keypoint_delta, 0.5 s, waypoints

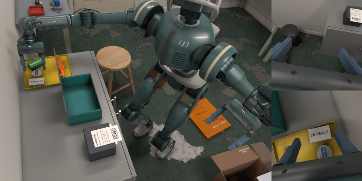R -411 810 797, 12 83 -54, -97 0 -23, 78. L 361 649 390, -67 64 -38, -38 15 91, 110. Base. Camera 906, 8 76 65, 99 -11 0

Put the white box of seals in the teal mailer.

R499573484500500499500499499 L500500500
